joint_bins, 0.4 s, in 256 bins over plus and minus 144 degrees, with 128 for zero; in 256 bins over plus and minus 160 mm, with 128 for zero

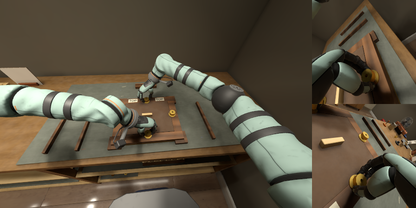R joints 89 28 -62 55 137 -91 -40, 583 1 51, 0 0 -100, -28 96 0, 19, tips 13 22 104, 20 54 105, 4 53 104. L joints 97 54 -86 128 82 -50 44, 386 0 51, 0 0 -100, -28 96 0, 19, tips 12 -22 104, 20 -55 105, 5 -53 105. Torso joints 186. Base. Camera 184 -8 461, 66 -8 -75, -9 -100 2

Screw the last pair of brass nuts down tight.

129 138 120 147 109 152 157 7 129 131 126 128 127 127 128 127 127 126 126 131 120 156 127 84 8 128 122 124 128 132 126 128 130 127 128 128 128 128
